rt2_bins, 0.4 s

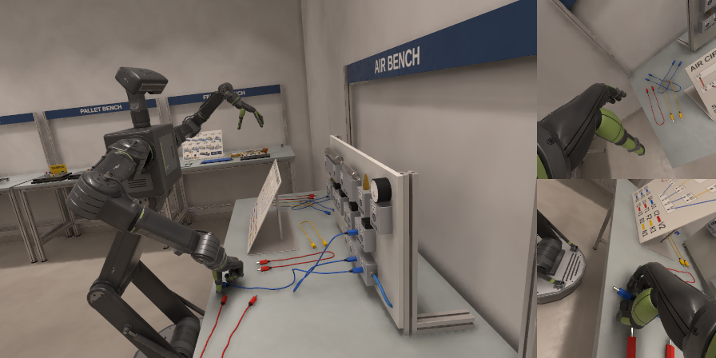R 309 -349 -3, -5 5 -100, 35 94 3, 14, tips 17 26 107, 17 68 108, 7 44 75, -10 40 66, -21 39 60. L 404 448 412, -1 -1 -100, -100 1 1, 96, tips 15 12 123, 21 -106 124, 4 -106 125, -13 -107 122, -28 -104 102. Base. Camera 489 -1225 554, -1 97 -25, 99 -2 -11

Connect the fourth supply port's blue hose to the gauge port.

0 127 128 125 128 129 128 216 128 128 128 128 128 128 128 128 128 128 128 128 128 128 128 128 128 128 128 128 128 0 128 128 128 128 128 128 128 128 128 128 128 128 128 128 128 128 128 128
